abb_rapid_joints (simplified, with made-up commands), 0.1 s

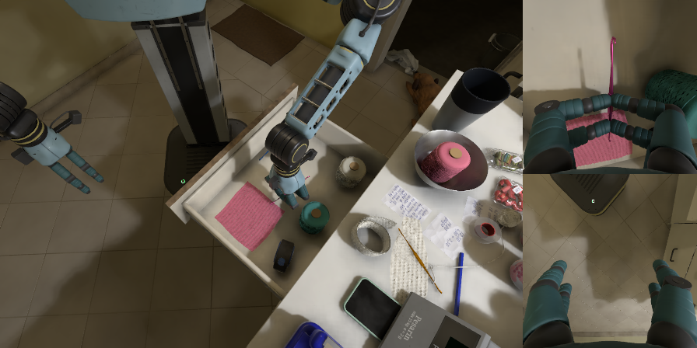R joints 98 56 -121 124 79 -67 24, 373 -200 151, 0 0 -100, 71 71 0, 112, tips 19 -66 131, 19 66 131, -19 66 131, -19 -66 131. L joints 58 60 -93 99 -120 61 82, 434 303 30, 10 6 -99, 83 55 11, 0, tips 19 7 109, 19 -6 107, -19 -5 108, -19 6 108. Torso joints 705. Camera 708 225 726, -44 2 -90, 7 100 -1
T_ROB_R: MoveAbsJ [97.7,56.0,-121.4,123.8,79.0,-66.7,23.8], v10, fine, tool0;
T_ROB_R: g_MoveTo 111.7;
T_ROB_R: Set_thumb [18.6,-65.9,131.1];
T_ROB_R: Set_index [18.6,65.8,131.2];
T_ROB_R: Set_middle [-18.6,65.9,130.9];
T_ROB_R: Set_ring [-18.6,-65.7,131.2];
T_ROB_L: MoveAbsJ [57.9,60.3,-93.4,99.4,-120.0,60.9,82.3], v10, fine, tool0;
T_ROB_L: g_MoveTo 0.0;
T_ROB_L: Set_thumb [18.6,7.1,108.6];
T_ROB_L: Set_index [18.6,-5.8,107.0];
T_ROB_L: Set_middle [-18.6,-5.2,107.7];
T_ROB_L: Set_ring [-18.6,6.0,107.8];
Set_torso [704.9];

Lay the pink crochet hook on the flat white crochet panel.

T_ROB_R: Set_thumb [18.6,-65.8,131.2];
T_ROB_R: Set_index [18.6,66.2,131.0];
T_ROB_R: Set_middle [-18.6,65.6,131.6];
T_ROB_L: MoveAbsJ [61.1,65.3,-89.6,103.2,-118.5,64.0,87.8], v300, fine, tool0;
T_ROB_L: Set_thumb [18.6,1.7,104.1];
T_ROB_L: Set_index [18.6,0.1,103.2];
T_ROB_L: Set_middle [-18.6,-0.9,104.9];
T_ROB_L: Set_ring [-18.6,0.4,104.0];
